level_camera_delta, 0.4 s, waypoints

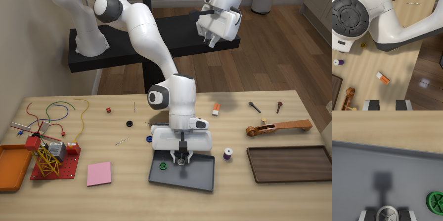R 47 715 409, -2 73 -68, -100 0 3, 25. L 147 462 723, -32 88 -34, -32 24 92, 18. Camera 738, 0 75 66, 100 1 0

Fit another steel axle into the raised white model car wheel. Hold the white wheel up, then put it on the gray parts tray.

R500501500500500500515 L500500500500500500500
